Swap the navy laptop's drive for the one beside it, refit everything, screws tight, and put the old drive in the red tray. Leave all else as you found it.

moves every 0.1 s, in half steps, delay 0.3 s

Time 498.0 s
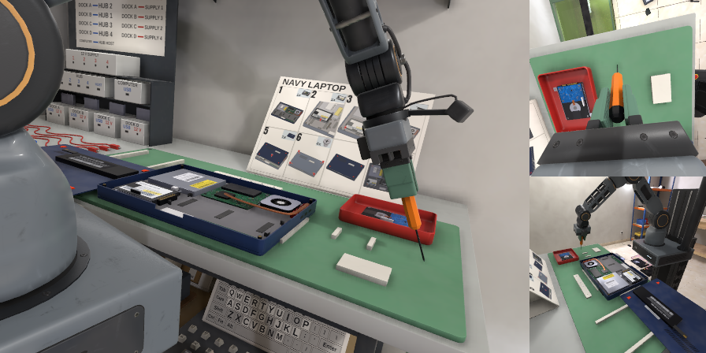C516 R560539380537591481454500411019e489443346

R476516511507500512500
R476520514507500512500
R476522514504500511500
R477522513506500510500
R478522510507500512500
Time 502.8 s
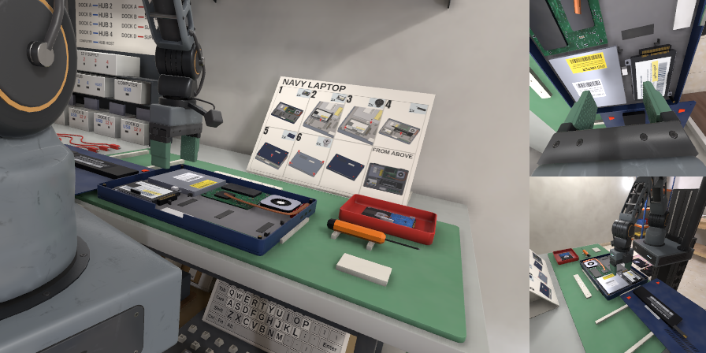C516 R456548425500600499453500412073e452441362

R381498546
R386500545
R394500541
R409502537
R442516523
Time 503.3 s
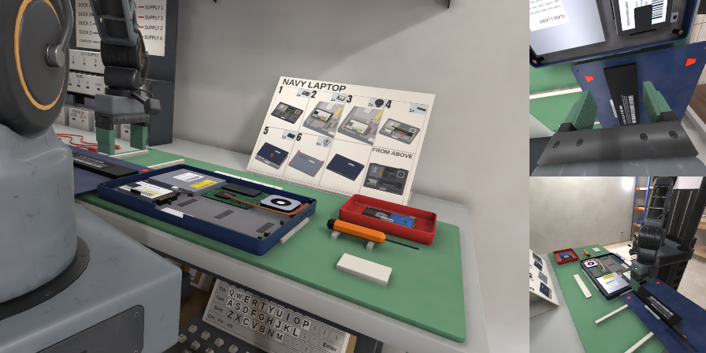C516 R425547437501600499453500412073e438448369

R474528510
R495522503
hold
hold
hold
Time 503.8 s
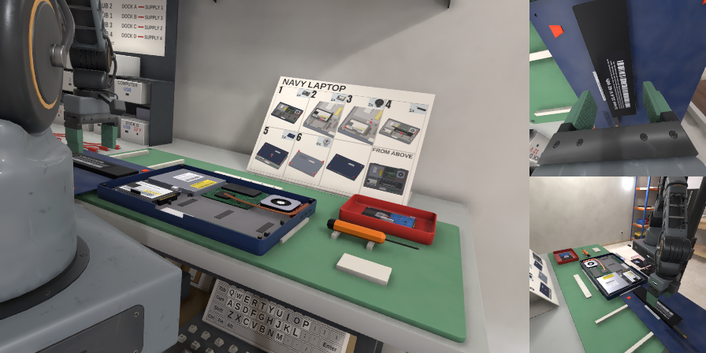C516 R412551442500600499453500412073e431456373

R500500500
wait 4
R502518499
R503534501
R503540501
R501532502
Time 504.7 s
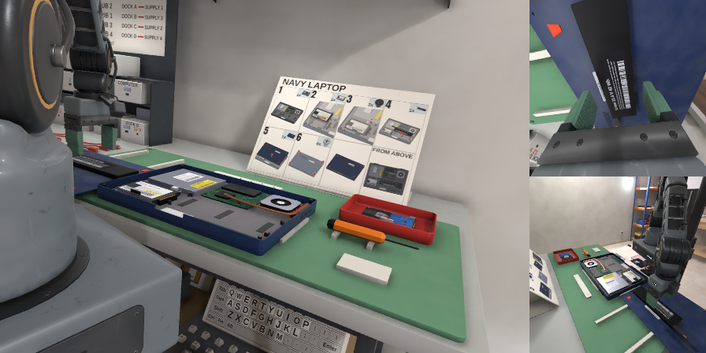C516 R412552442500600500453500412073e431456374

R500518500
hold
hold
R500500500500498500460
R500500500500498500460
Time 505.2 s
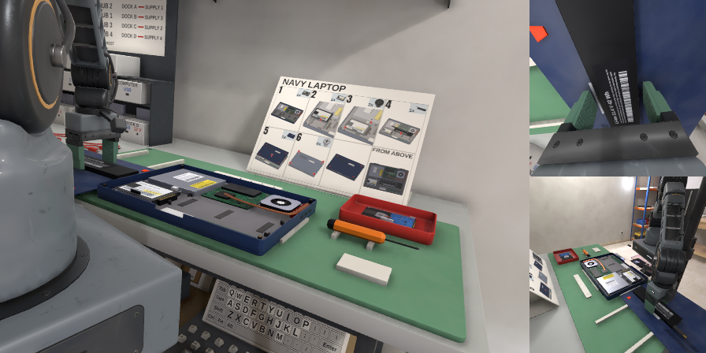C516 R412559442500600500453500412073e431460376

R500500500500500500460
hold
R500500500500500500460
R500500500500500500460
R500500500500500500490
R500500500500500500490
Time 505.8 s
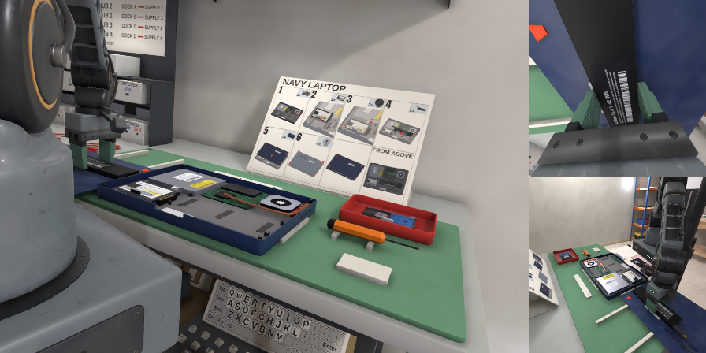C516 R412559442500600500454500411058e431460376

R500500500500500500490
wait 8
R502476499
R507456496
R529454482
R558470465
R583486452
R597494444
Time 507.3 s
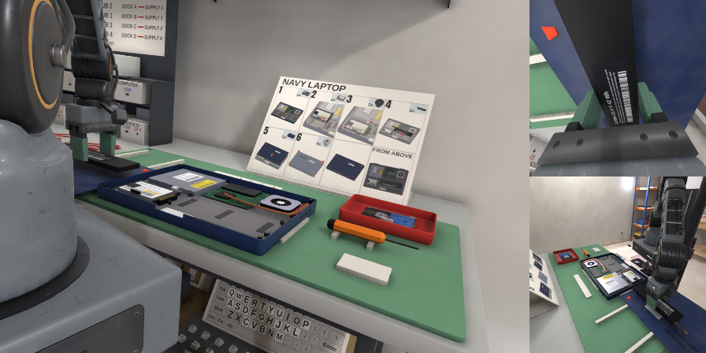C516 R414553441500600500454500411058e432455373

R601498439
R602498441
R602500441
R602500441
R603498438
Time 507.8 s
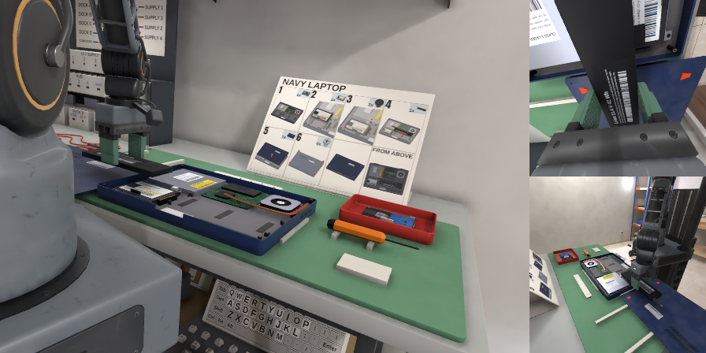C516 R439551426499600500454500411058e444443365

R603498438
R604500440
R602500441
R600498442
R595500445
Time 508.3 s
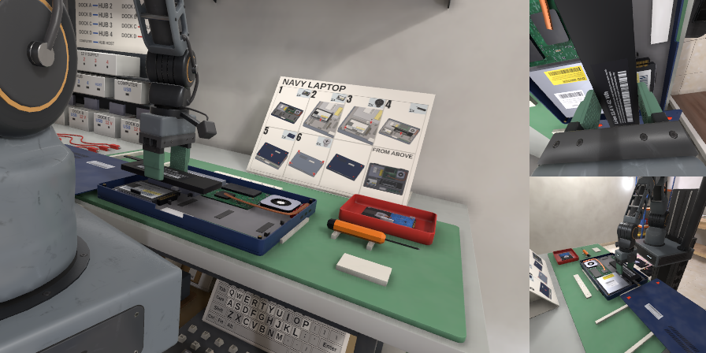C516 R465551410499600500454500411058e456437356

R579506456
R558514468
R531524482
R512528493
R502518499
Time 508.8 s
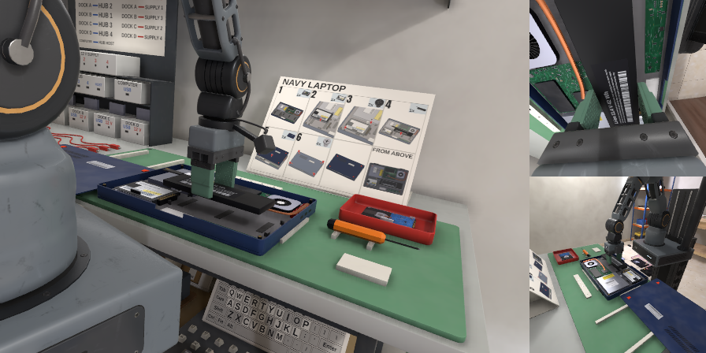C516 R486552398499600500454500411058e465435351

R501506502
hold
hold
R500500500
R499504498
